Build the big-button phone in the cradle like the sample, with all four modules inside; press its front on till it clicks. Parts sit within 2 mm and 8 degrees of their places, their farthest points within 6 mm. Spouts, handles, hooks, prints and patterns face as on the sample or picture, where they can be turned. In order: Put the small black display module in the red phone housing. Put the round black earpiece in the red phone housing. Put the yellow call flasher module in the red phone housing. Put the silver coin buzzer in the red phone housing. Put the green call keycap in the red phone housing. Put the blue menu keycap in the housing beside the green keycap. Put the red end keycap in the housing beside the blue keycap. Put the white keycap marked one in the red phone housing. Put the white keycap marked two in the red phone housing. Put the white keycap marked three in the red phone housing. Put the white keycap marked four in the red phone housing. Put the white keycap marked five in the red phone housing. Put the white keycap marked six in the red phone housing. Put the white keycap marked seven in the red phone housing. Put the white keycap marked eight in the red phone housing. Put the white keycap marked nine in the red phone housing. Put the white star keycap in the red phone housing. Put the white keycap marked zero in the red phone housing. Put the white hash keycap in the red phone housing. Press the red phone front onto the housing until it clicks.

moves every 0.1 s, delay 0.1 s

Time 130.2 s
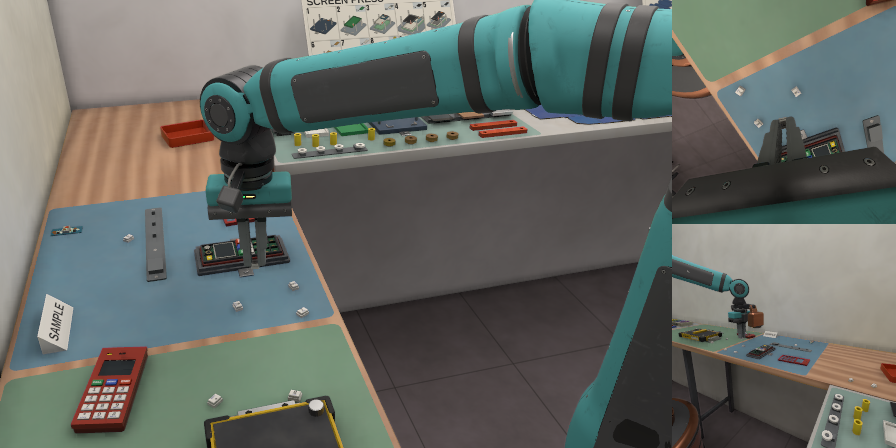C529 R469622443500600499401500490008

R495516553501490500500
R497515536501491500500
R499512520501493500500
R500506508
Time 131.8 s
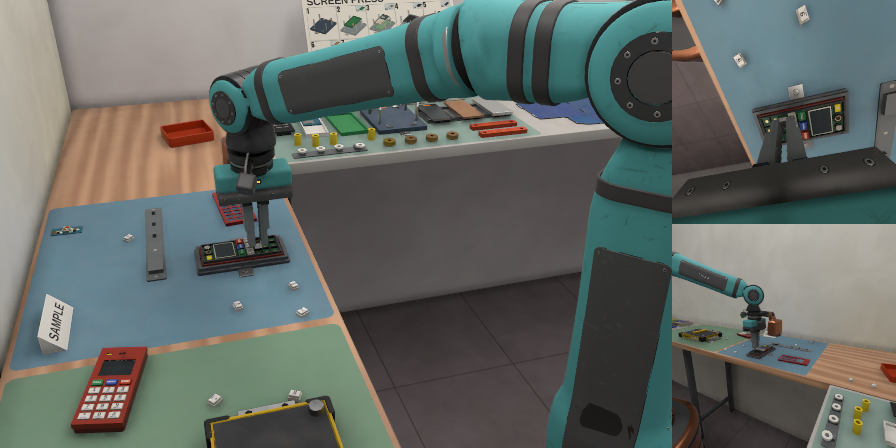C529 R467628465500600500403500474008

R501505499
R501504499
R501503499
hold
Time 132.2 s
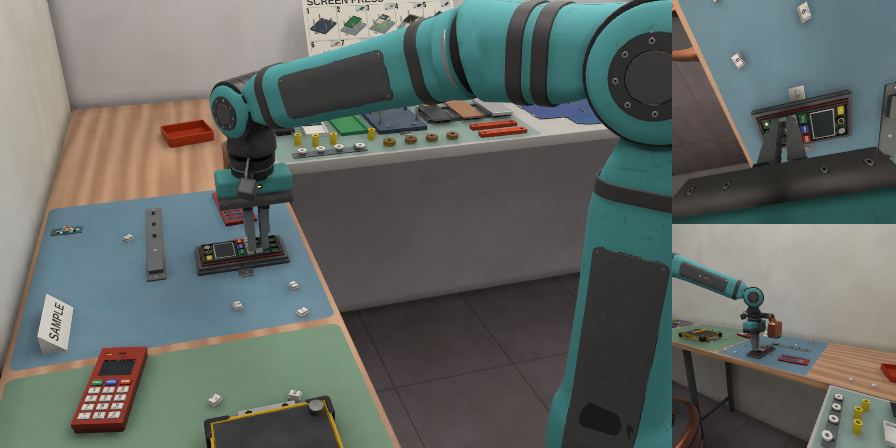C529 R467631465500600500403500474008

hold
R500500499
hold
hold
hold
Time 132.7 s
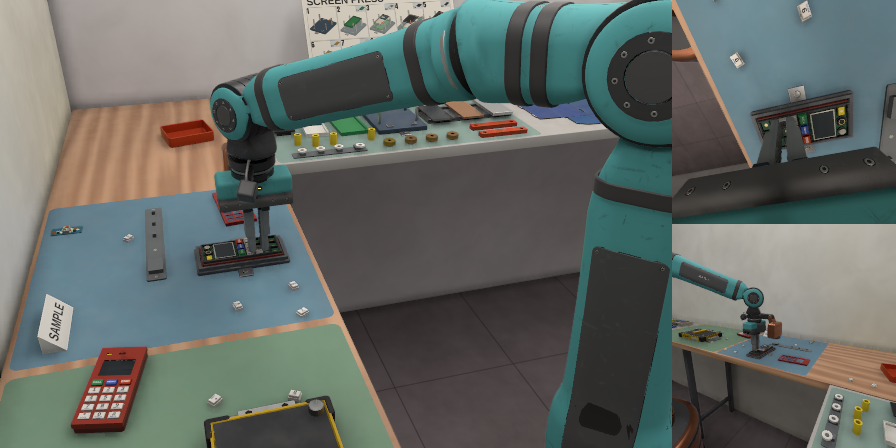C529 R467631465500600500403500474008

hold
R501499499500500500507
hold
hold
hold
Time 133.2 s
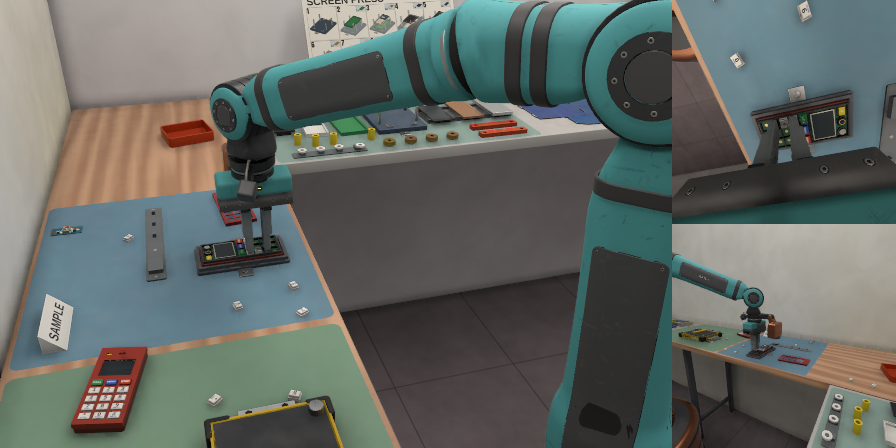C529 R467631465500600500403500474015

R501497500
R501493500
R500486502500503501506
R499478506500508501500
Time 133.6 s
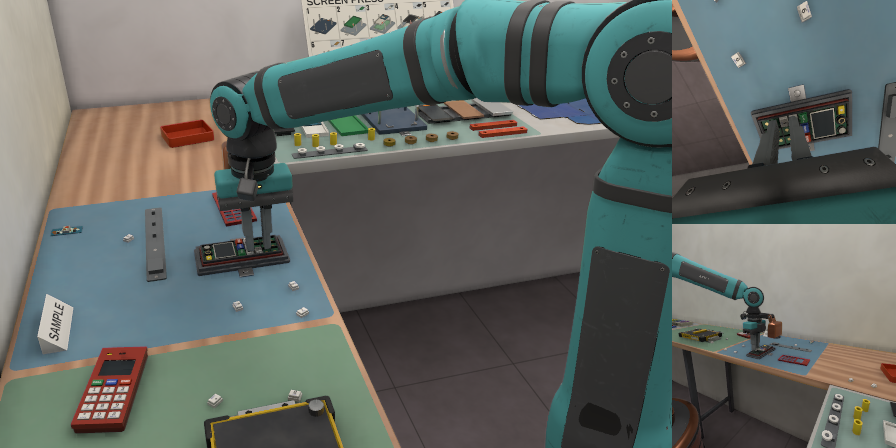C529 R467629465500600500403500475015

R497476516500514500500
R495480528500519500500
R493487538500522500500
R492493544500524500500
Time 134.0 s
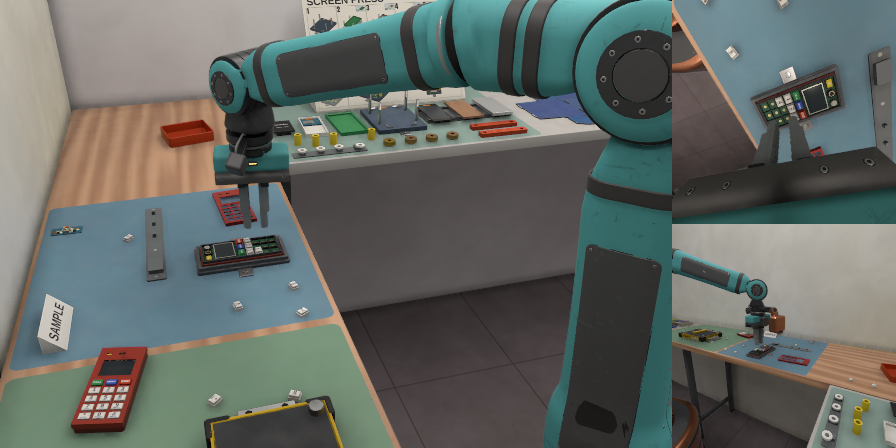C529 R465622474500600500400500495021

R492496547500524500500
R492498547500524500500
R492499547500524500500
R491499547501523500500
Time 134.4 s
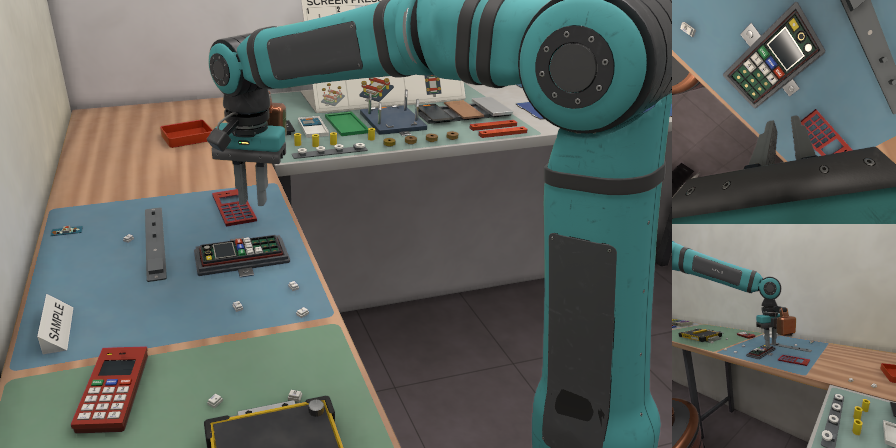C529 R462622491500600499403500525021

R491499548501523500500
R491499547501523500500
R492499547500524500500
R491498547500524500500
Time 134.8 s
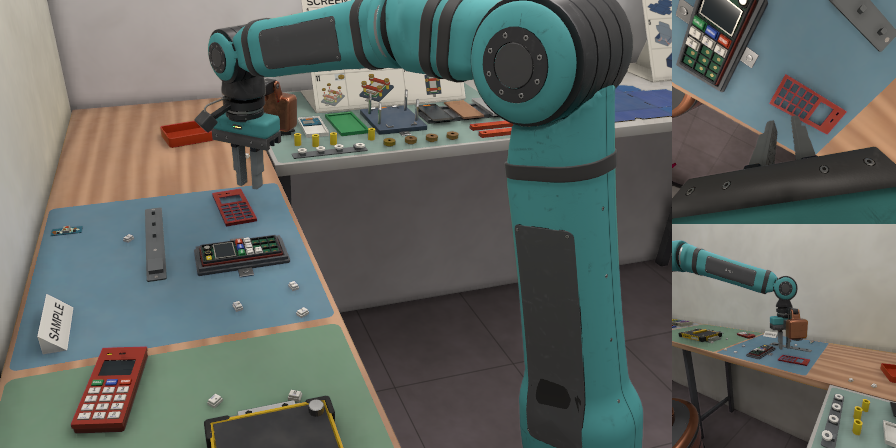C529 R459622508500600500414500551021

R491498547500524500500
R492499547501523500500
R492499547501523500500
R492499547501523500500
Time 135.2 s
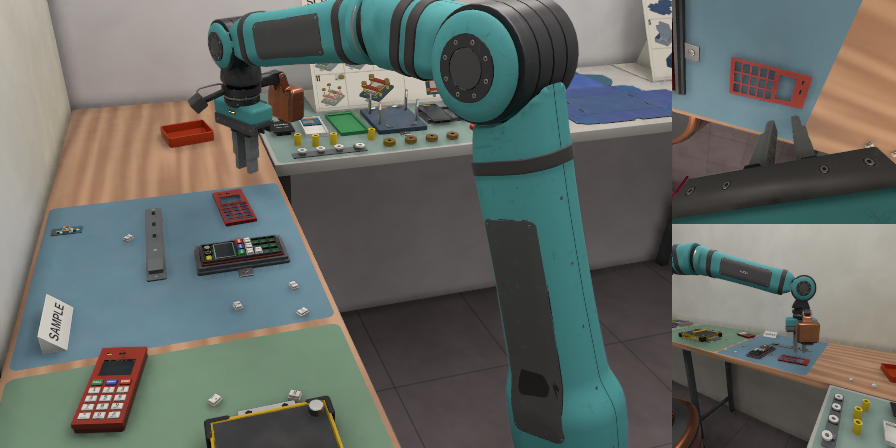C529 R456622523500600500430500571021

R491499548500524500500
R491499547500524500500
R491499547500524500500
R492498547500524500500
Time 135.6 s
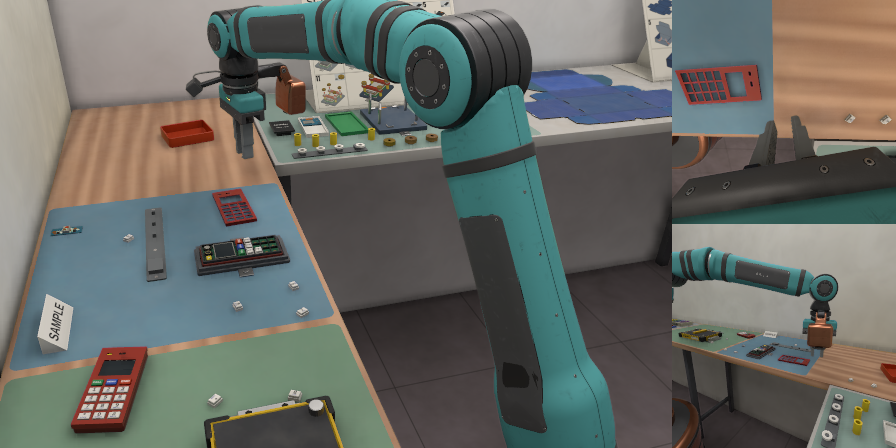C529 R453622540500600500454500589021

R491498547500523500500
R491498547501523500500
R491499547501523500500
R492499547501524500500
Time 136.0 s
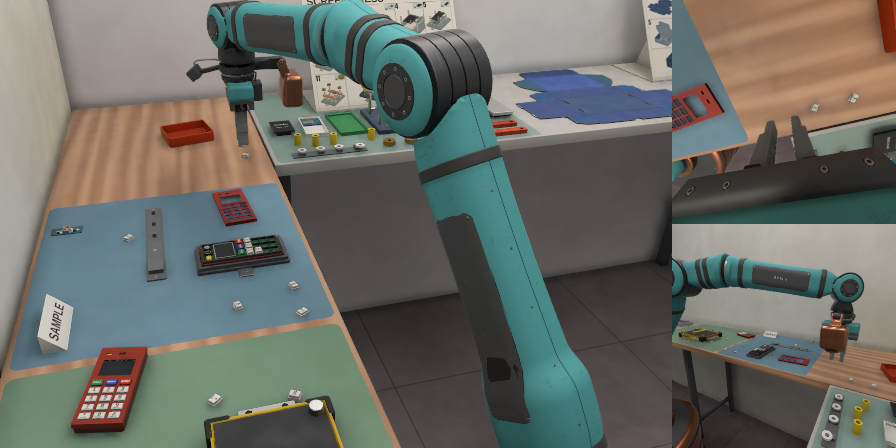C529 R449622559500600500485500599021

R491501547500524500500
R492505547500524500500
R492512545500523500500
R493519540500523500500
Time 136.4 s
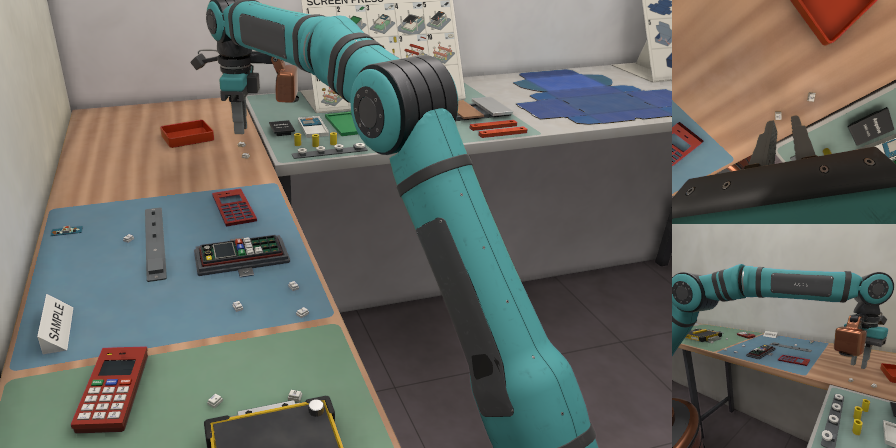C529 R446624576500600500514500599021

R494521530501521500500
R497518518501518500500
R499511508501512500500
hold
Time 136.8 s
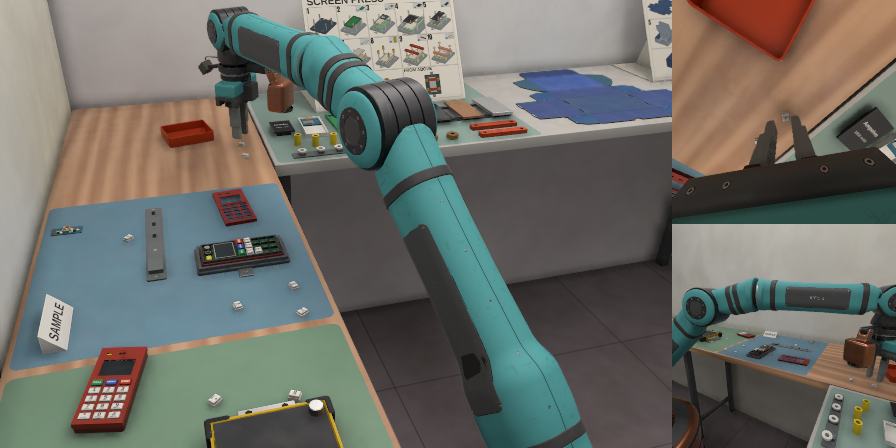C529 R445631584500600500536500593021

R501501500500502501500
R501499499
hold
hold
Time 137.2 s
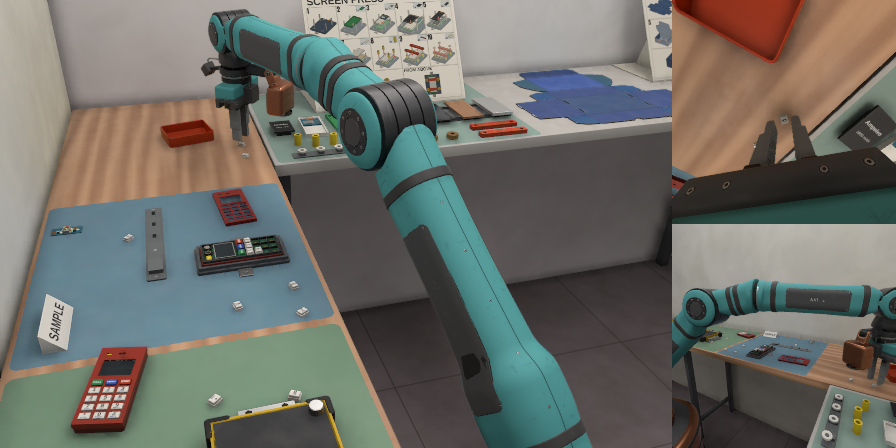C529 R445631585500600500538500593021

hold
R501503499
R501507499
R501508499
R501506499
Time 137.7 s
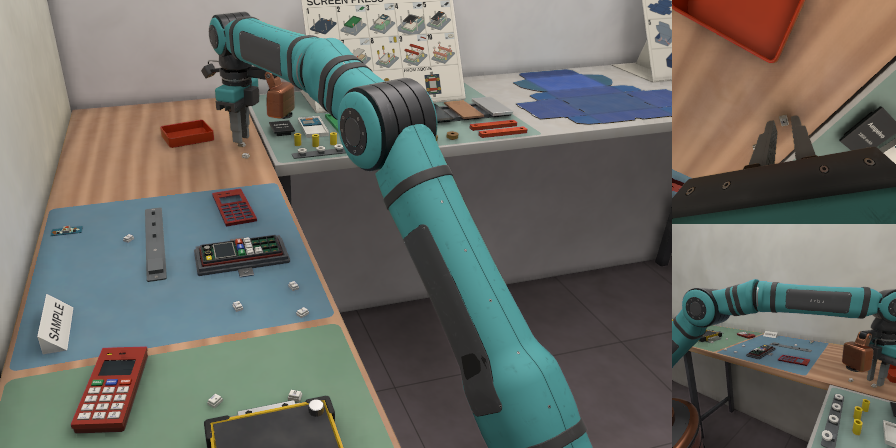C529 R445633585500600500538500593021

R501504499
hold
hold
hold
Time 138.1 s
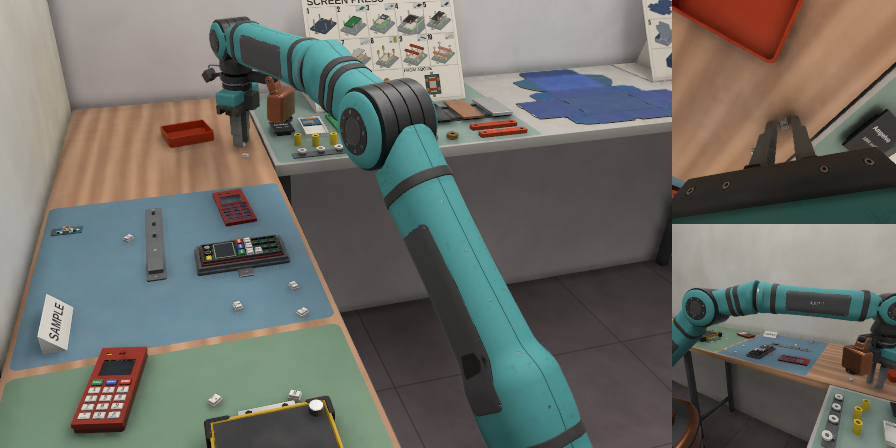C529 R445635585500600500538500593021

R501498499500500500486
hold
hold
hold
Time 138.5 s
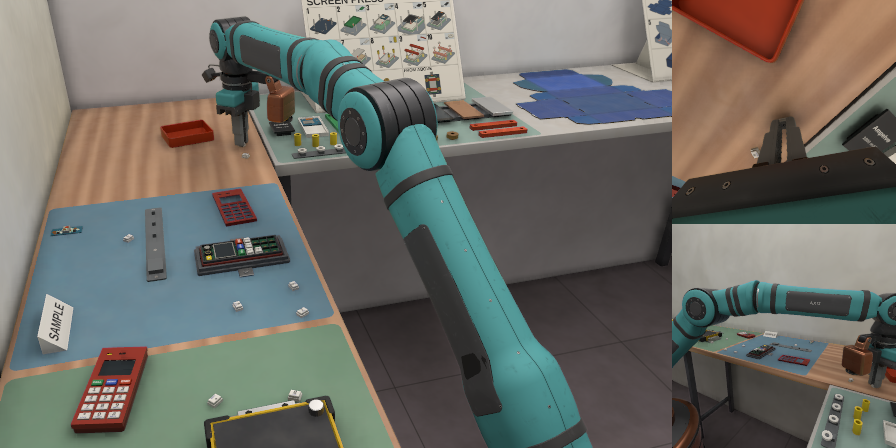C529 R445635585500600500538500593008

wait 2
R500493499
R500486498500499500500
R501474494500494500500
R503466487500489500500
R506466476501483500500
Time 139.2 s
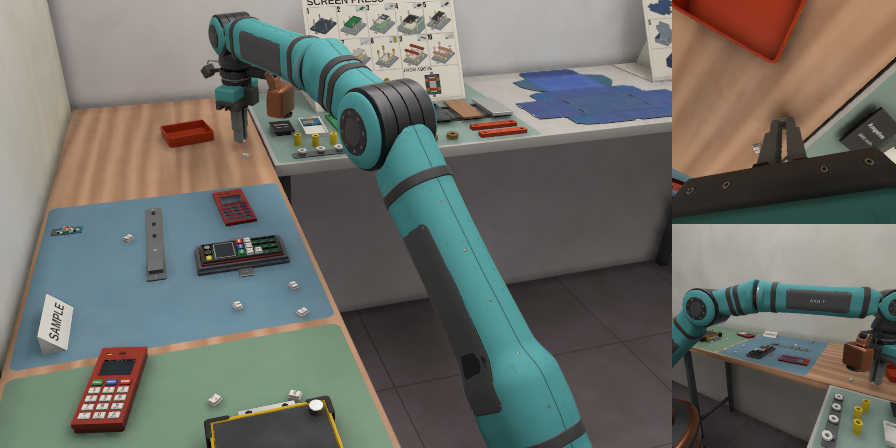C529 R445631584500600500536500593008

R507473466501479500500
R509484457500477500500
R509492454500476500500
R510497452500476500500
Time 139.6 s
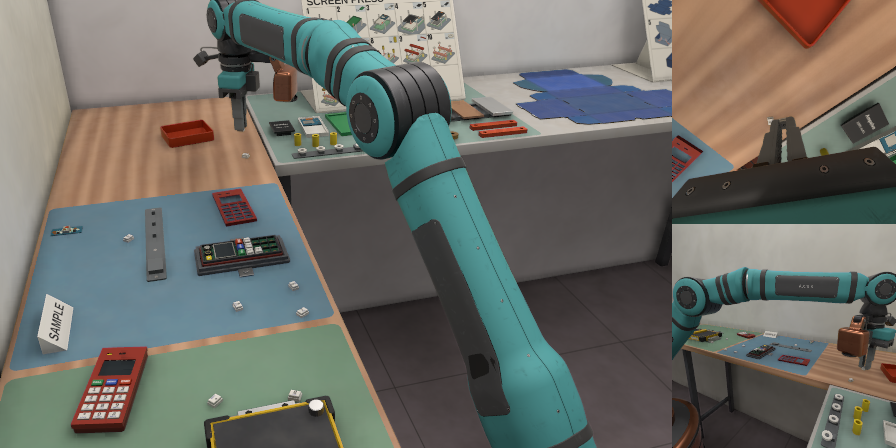C529 R447622572500600500510500600008

R510498452500476500500
R510498452500477500500
R509498452500477500500
R509498452500476500500
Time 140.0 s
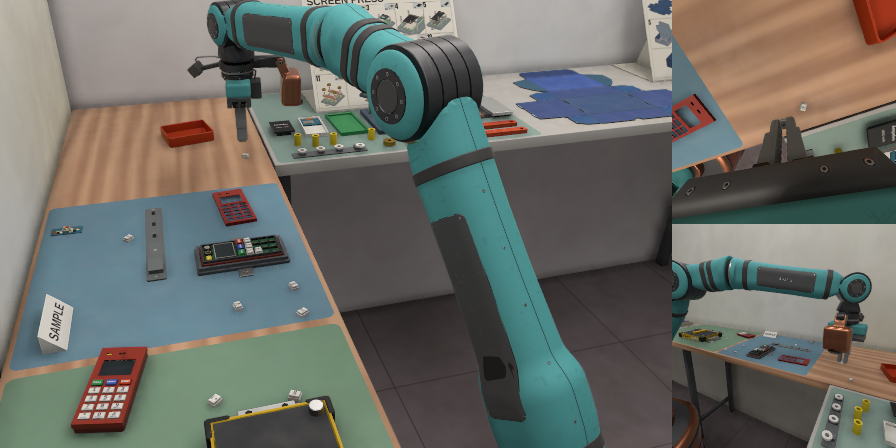C529 R450622556500600500480500598008

R510498452500476500500
R510498453500476500500
R510498453500477500500
R509498452500477500500
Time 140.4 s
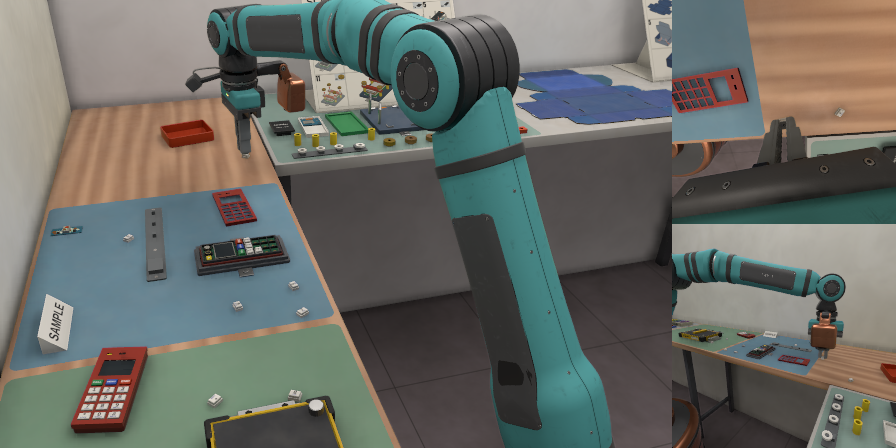C529 R453622539500600500453499588008

R510498452500477500500
R510498452500476500500
R510498452500476500500
R510498452500476500500
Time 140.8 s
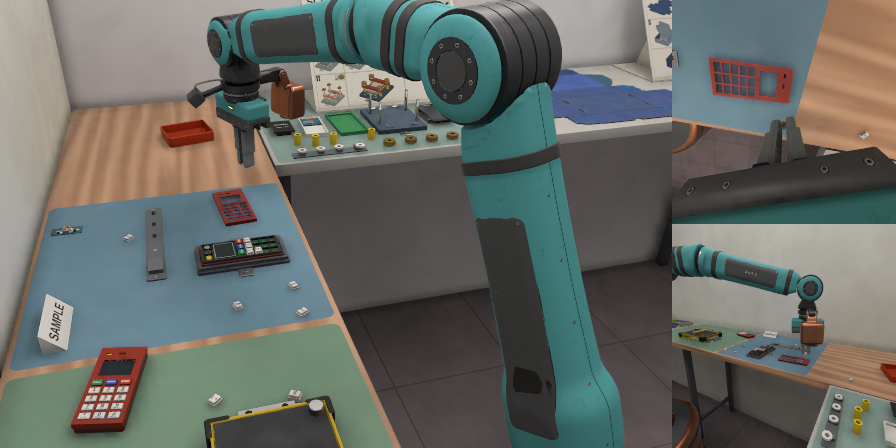C529 R456622525500600501432499573008

R510498453499477500500
R509498452499477500500
R509499453500477500500
R510499452500476500500
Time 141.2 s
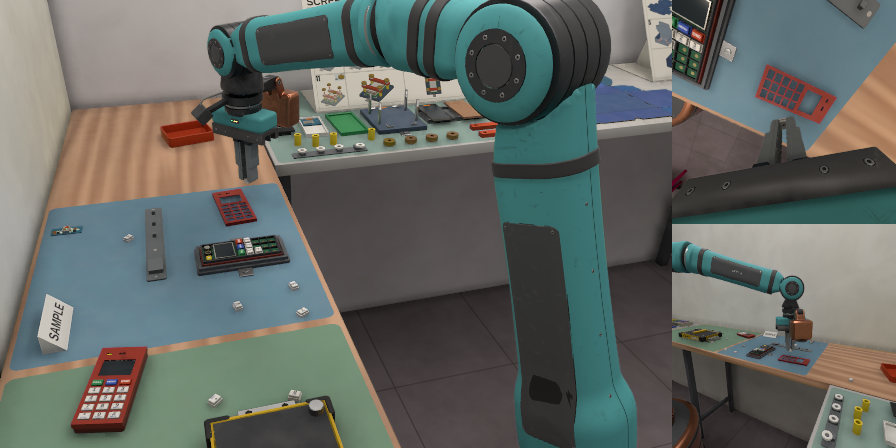C529 R459622506500600500412500548008

R510498452500476500500
R510498452500476500500
R509499453500476500500
R510501453500477500500
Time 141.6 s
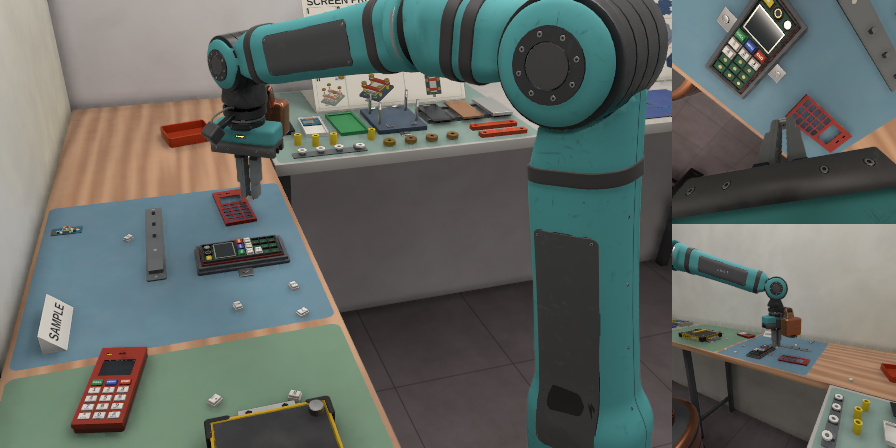C529 R462622489500600500402500520008

R509505453499477500500
R509510457499477500500
R507515464500477500500
R506514475500480500500
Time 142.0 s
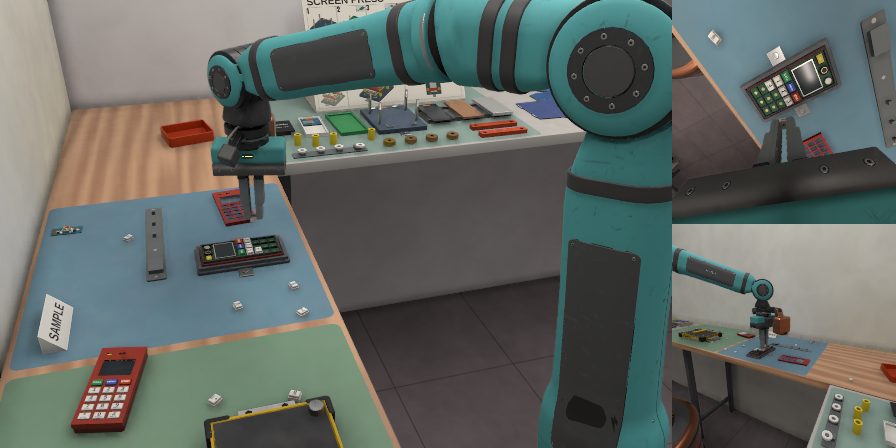C529 R465624474500600500400500491008

R504510485500485500500
R502505493500491500500
hold
hold
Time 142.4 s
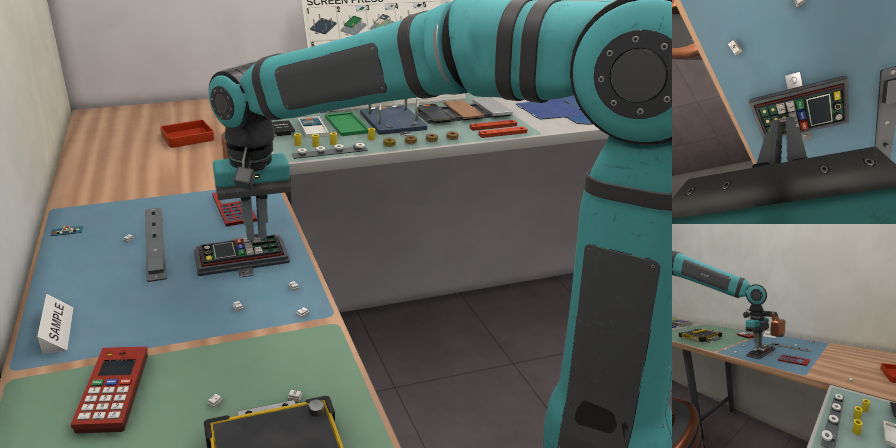C529 R466628469500600500403500474008

hold
R500501500
R500503500
R500505499
R501504499
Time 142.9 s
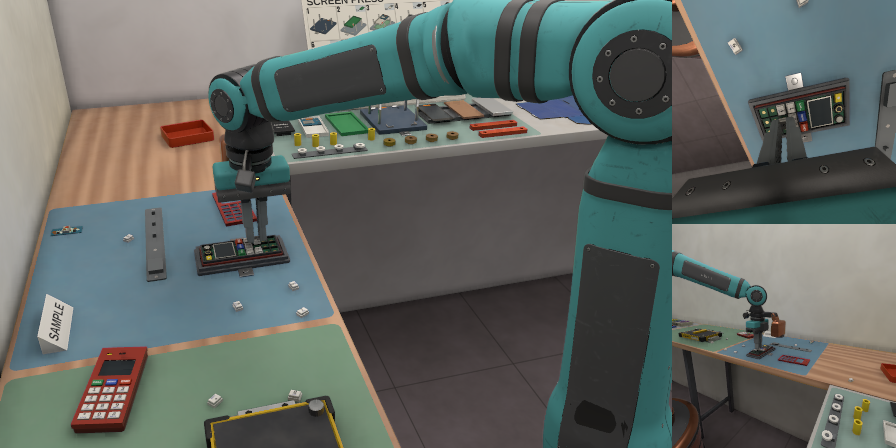C529 R466629469500600500404500474008

R501503499
hold
hold
hold
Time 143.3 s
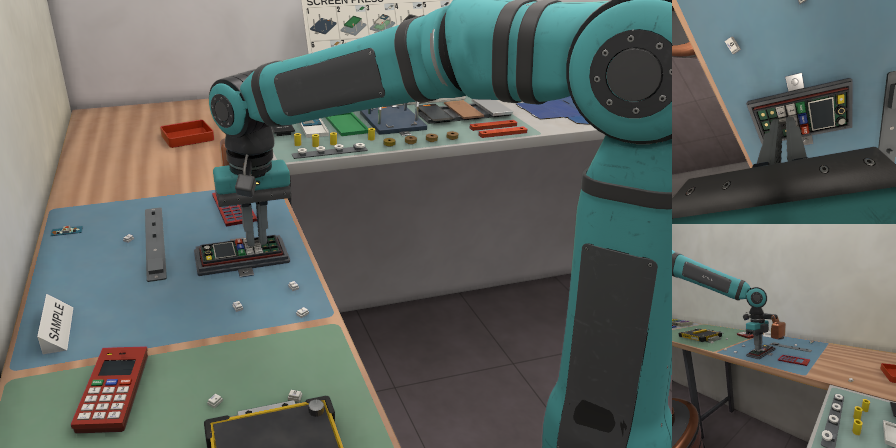C529 R466631469500600500404500474008

R500499499500500500507
hold
R501498499
R501495499
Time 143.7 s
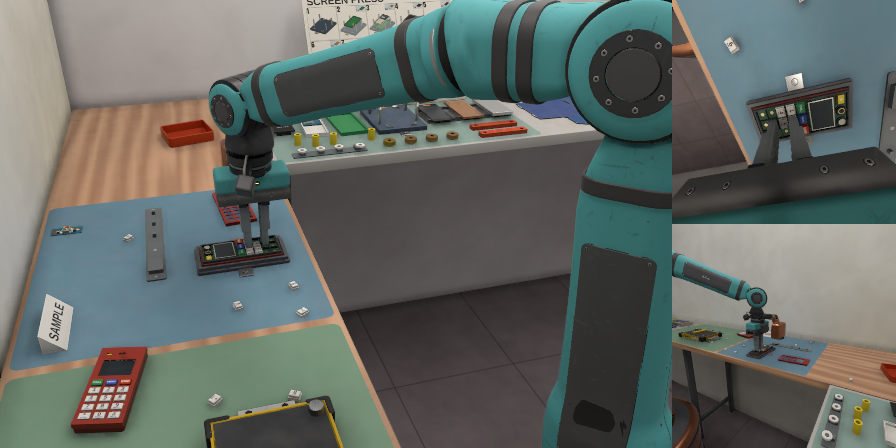C529 R466631469500600500404501474015

R502491498500500501506
R504486494500498501500
R508481488500495500500
R515482478500492500500
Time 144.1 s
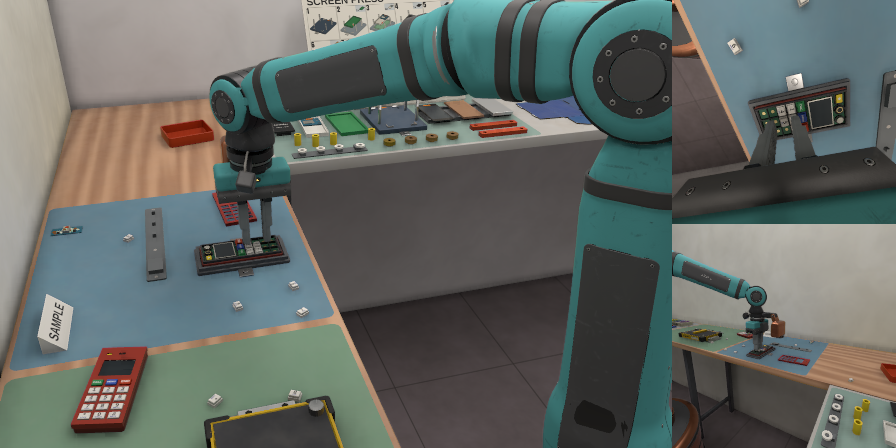C529 R467628468500600500404500472021

R522486469500491500500
R528494461500490500500
R530502458500490500500
R528512460500489500500
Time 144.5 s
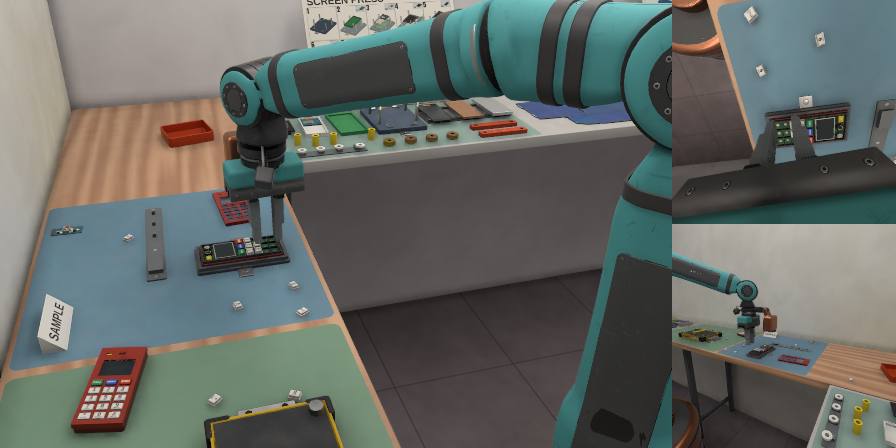C529 R473624459500600500407500463021

R524517466500490500500
R516517477500492500500
R510512486499494500500
R504507494499496500500
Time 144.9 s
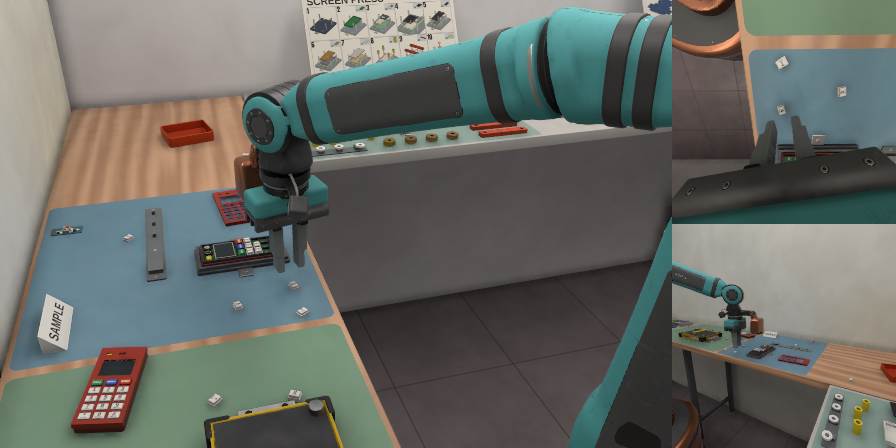C529 R481630446500600501413500452021

hold
hold
hold
R501503500
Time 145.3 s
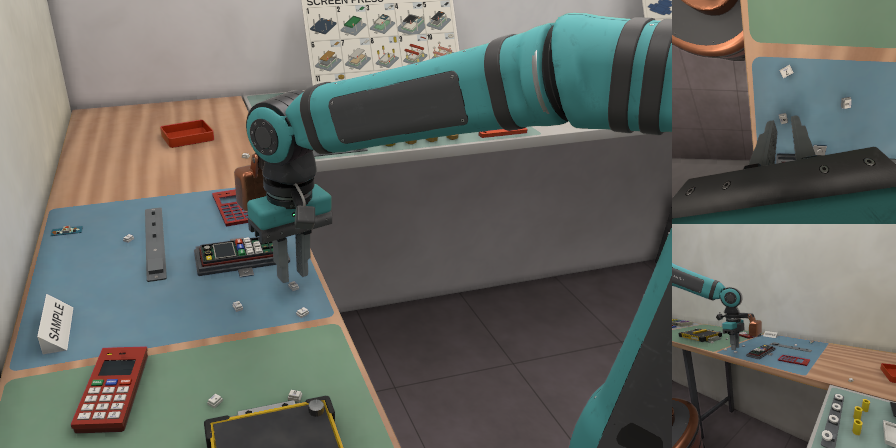C529 R482631445500600500414500449021

R502507500
R502509500
R501507499
R501505499
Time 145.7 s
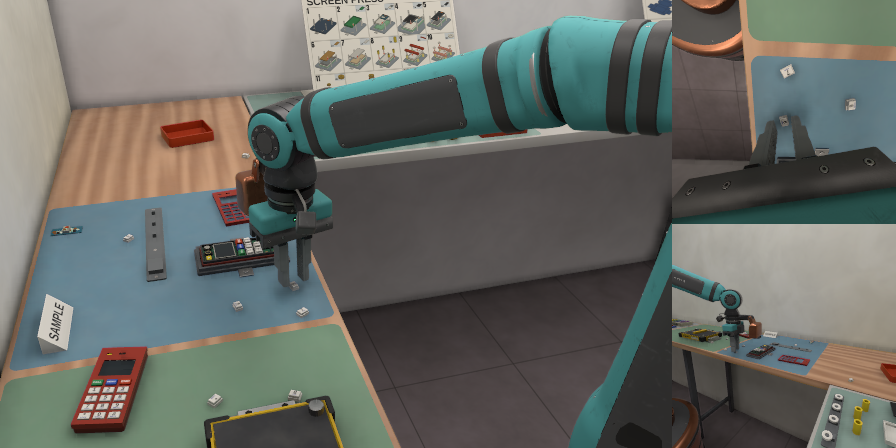C529 R482634446500600500414500449021

hold
R501501500
hold
R500499499500501500486
R500499499
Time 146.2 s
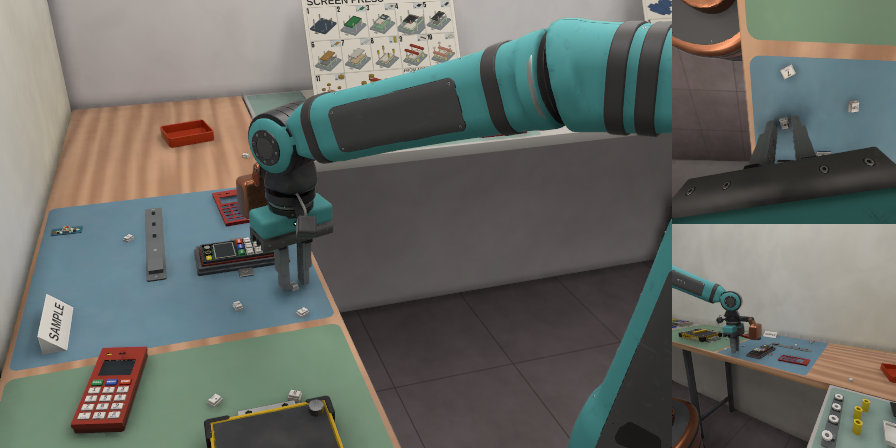C529 R482635446500600500414500449021

hold
hold
hold
hold
R501494500
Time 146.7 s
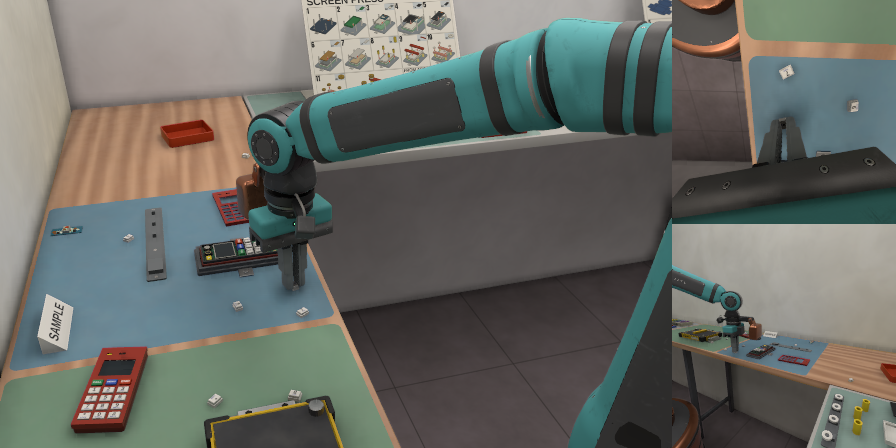C529 R482635446500600500413500450008

R500488500
R498477505501502500500
R493470511501505500500
R485471524500507500500
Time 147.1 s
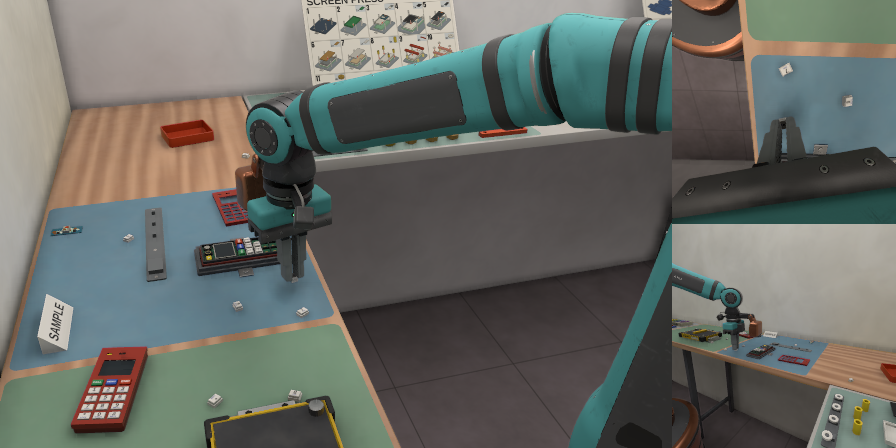C529 R481629447500600500412500452008

R478479535500509500500
R472490545500510500500
R470499548500510500500
R472507545500510500500
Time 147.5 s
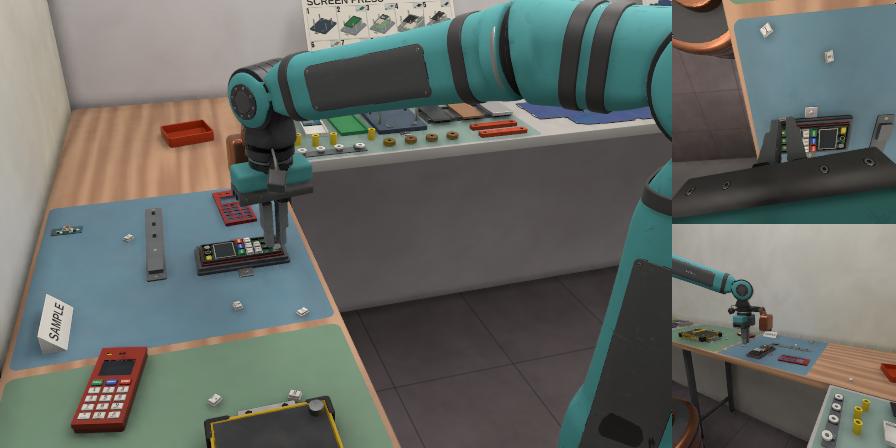C529 R472624461500600500407500462008

R476511538500510500500
R484511525500508500500
R491508514501506500500
hold
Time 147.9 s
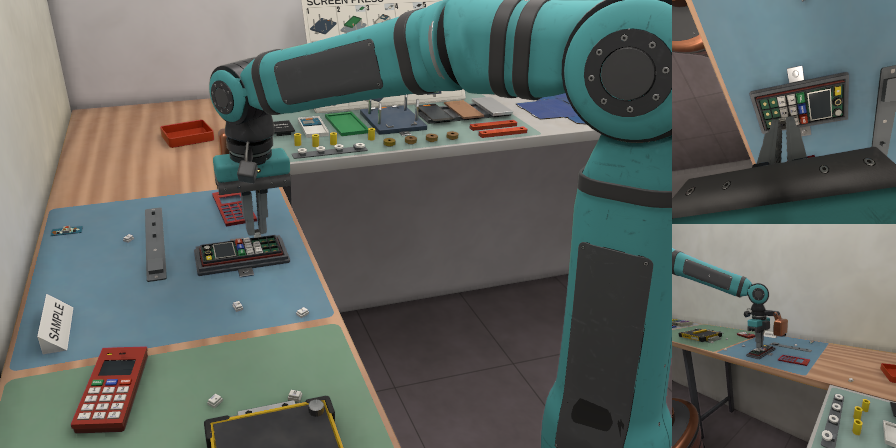C529 R465628472500600499404500472008

R499500501501502501500
hold
hold
R501502499
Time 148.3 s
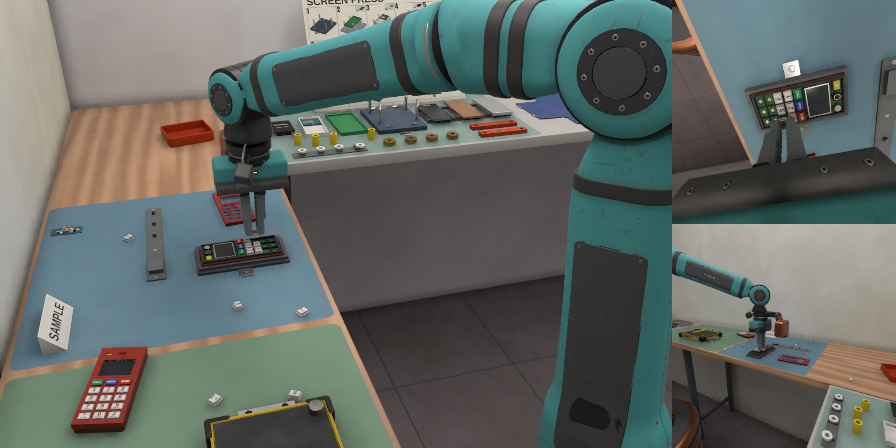C529 R465628473500600500403500474008

R501504499
R501505499
R501504499
R501503499
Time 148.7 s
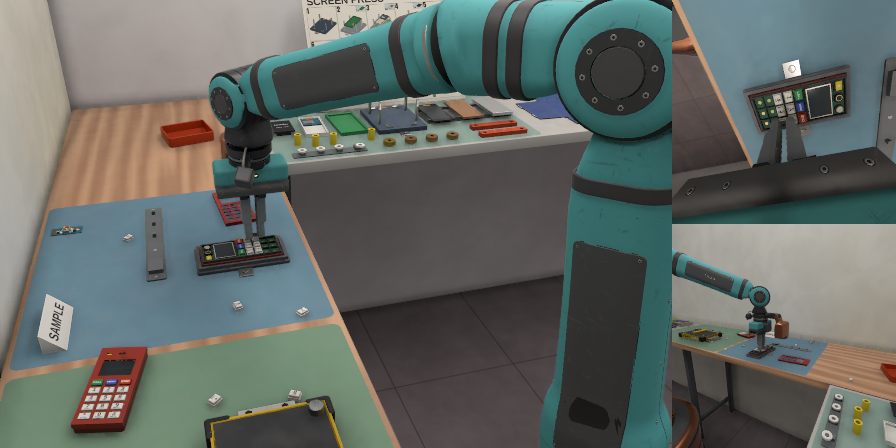C529 R465630473500600500403500474008

R501502499
hold
hold
hold
